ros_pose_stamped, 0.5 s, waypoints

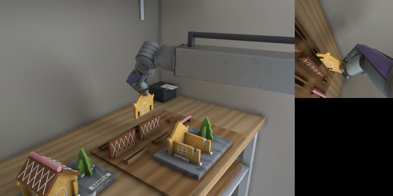R 917 -33 186, 0 -57 -82, 100 -1 1, 0, tips 16 42 122, 16 61 122, 6 35 80, -8 29 68, -16 30 58. Base. Camera 362 629 506, 59 -72 -37, -78 -63 -2
pose: {position: {x: 0.9172, y: -0.0325, z: 0.1859}, orientation: {x: 0.679, y: 0.670, z: -0.211, w: 0.213}}
gripper: {position: 0.0000}
thumb: {thumb_x: 0.0158, thumb_y: 0.0416, thumb_z: 0.1221}
index: {index_x: 0.0159, index_y: 0.0608, index_z: 0.1220}
middle: {middle_x: 0.0061, middle_y: 0.0351, middle_z: 0.0797}
ring: {ring_x: -0.0083, ring_y: 0.0286, ring_z: 0.0681}
little: {little_x: -0.0162, little_y: 0.0304, little_z: 0.0581}
base: {forward: 0.0000, left: 0.0000, turn_left: 0.000}

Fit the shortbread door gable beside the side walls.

pose: {position: {x: 0.8007, y: -0.0147, z: 0.2445}, orientation: {x: 0.679, y: 0.670, z: -0.213, w: 0.213}}
thumb: {thumb_x: 0.0167, thumb_y: 0.0547, thumb_z: 0.1171}
index: {index_x: 0.0170, index_y: 0.0523, index_z: 0.1201}
middle: {middle_x: 0.0072, middle_y: 0.0338, middle_z: 0.0742}
ring: {ring_x: -0.0083, ring_y: 0.0286, ring_z: 0.0640}
little: {little_x: -0.0160, little_y: 0.0308, little_z: 0.0566}
base: {forward: 0.0001, left: 0.0000, turn_left: 0.000}
